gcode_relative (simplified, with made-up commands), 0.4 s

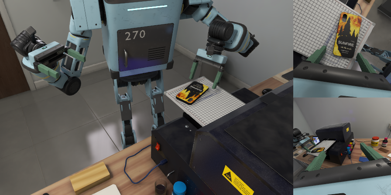R 332 -344 433, 75 65 -14, 66 -75 1, 110. L 358 159 281, 19 -33 -93, -86 -51 0, 96. Camera 1027 -309 814, -74 25 -62, 32 95 0

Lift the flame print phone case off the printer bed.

T1 G91 G1 X0.0 Y0.1 Z0.0
T2 G91 G1 X-0.9 Y-8.9 Z-14.0
